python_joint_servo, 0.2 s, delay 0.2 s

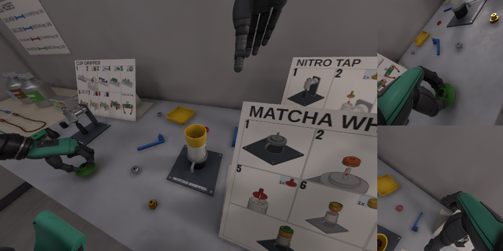R joints 122 11 -65 87 -111 109 -112, 513 45 1131, 0 0 -100, 100 0 0, 96, tips 15 -12 123, 21 106 124, 4 106 125, -13 107 122, -28 104 102. L joints 119 140 -97 124 109 -73 -48, 269 487 857, 1 0 -100, -87 49 -1, 18, tips 15 -32 123, 23 -65 125, 6 -64 124, -10 -41 57, -21 -41 52. Torso joints 155. Base. Head 22 27. Camera 192 35 1203, 69 33 -64, 36 -93 -9
right.servo_j([2.122, 0.192, -1.127, 1.520, -1.944, 1.908, -1.953])
right.gripper.move(0.096)
right.move_thumb(0.015, -0.012, 0.123)
right.move_index(0.021, 0.106, 0.124)
right.move_middle(0.004, 0.106, 0.125)
right.move_ring(-0.013, 0.107, 0.122)
right.move_little(-0.028, 0.104, 0.102)
left.servo_j([2.080, 2.450, -1.686, 2.160, 1.902, -1.271, -0.839])
left.gripper.move(0.018)
left.move_thumb(0.015, -0.032, 0.123)
left.move_index(0.023, -0.065, 0.125)
left.move_middle(0.006, -0.064, 0.124)
left.move_ring(-0.010, -0.041, 0.057)
left.move_little(-0.021, -0.041, 0.052)
torso.move(0.155)
base.move(0.000, 0.000, 0.000)
head.move(0.383, 0.470)

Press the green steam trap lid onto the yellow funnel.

right.servo_j([2.121, 0.192, -1.127, 1.519, -1.944, 1.907, -1.954])
left.servo_j([2.066, 2.334, -1.522, 2.264, 1.988, -1.345, -0.676])
left.gripper.move(0.003)
left.move_thumb(0.017, -0.049, 0.117)
left.move_index(0.023, -0.055, 0.122)
left.move_middle(0.006, -0.058, 0.121)
left.move_ring(-0.010, -0.043, 0.056)
left.move_little(-0.021, -0.041, 0.051)
